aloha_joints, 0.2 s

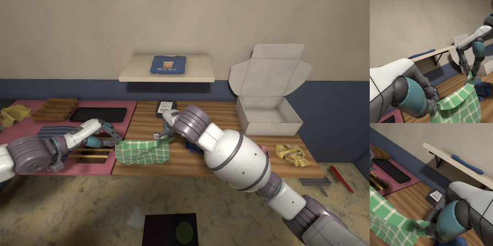R joints 51 21 -47 120 15 -83 43, 643 65 993, 16 15 -97, 94 27 20, 0, tips 20 48 154, 31 62 155, 5 61 154. L joints 41 81 -49 121 50 -3 35, 603 276 1004, 34 -48 -81, -78 34 -53, 0, tips 21 -49 154, 31 -64 155, 6 -61 154. Torso joints 524. Base. Head 0 43. Camera 165 0 1504, 73 0 -68, 0 -100 0
[0.712, 1.412, -0.859, 2.109, 0.881, -0.050, 0.617, 0.00, 0.021, -0.049, 0.154, 0.031, -0.064, 0.155, 0.006, -0.061, 0.154, 0.888, 0.374, -0.822, 2.088, 0.269, -1.445, 0.758, 0.00, 0.020, 0.048, 0.154, 0.031, 0.062, 0.155, 0.005, 0.061, 0.154, 0.524, 0.000, 0.000, 0.000, -0.001, 0.752]

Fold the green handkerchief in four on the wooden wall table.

[0.700, 1.412, -0.845, 2.115, 0.641, -0.070, 0.856, 0.00, 0.023, -0.066, 0.147, 0.029, -0.051, 0.150, 0.007, -0.057, 0.152, 0.887, 0.374, -0.822, 2.088, 0.268, -1.444, 0.758, 0.00, 0.022, 0.064, 0.148, 0.029, 0.051, 0.150, 0.007, 0.056, 0.152, 0.524, 0.000, 0.000, 0.000, -0.003, 0.752]
